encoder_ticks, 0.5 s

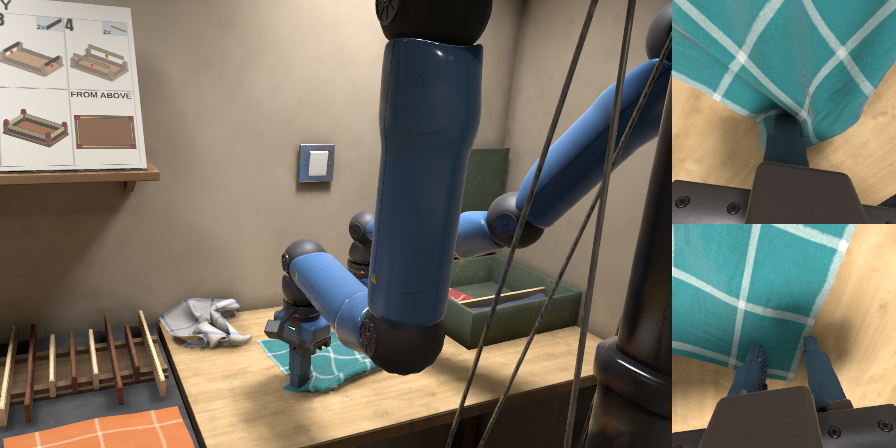R joints -24 29 53 0 -81 -89, 554 -5 14, 1 1 -100, 92 38 2, 37. L joints -3 -6 99 0 -93 -63, 402 200 14, 1 1 -100, -91 -41 -1, 0. Torso joints 755. Base. Camera -424 577 549, 85 -45 -26, -45 -89 5
1777,2374,2653,2050,1127,1038,37,2015,1984,3177,2044,989,1334,0,755,0,0,2048

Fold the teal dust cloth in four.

1784,2346,2696,2052,1083,1055,22,2013,1956,3200,2046,989,1335,2,755,0,0,2048
